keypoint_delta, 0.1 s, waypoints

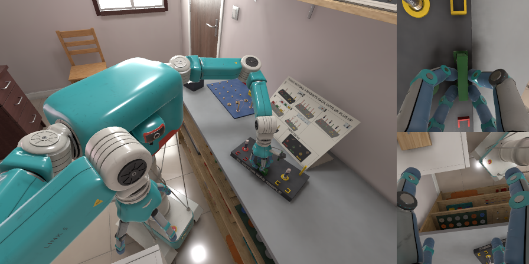R -108 422 161, 0 100 0, 53 0 85, 126, tips 0 -73 123, 72 0 123, 0 72 123, -72 0 123. L 290 687 489, 9 97 -23, -10 -22 -97, 19, tips 0 16 123, 17 0 123, 0 -17 123, -16 0 123. Base. Camera 745, 1 70 72, 100 -2 0

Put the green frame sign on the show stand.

R500499500i500500500 L501500499498499494500502509t500505500i505500500m500495500r495500500 B500500500
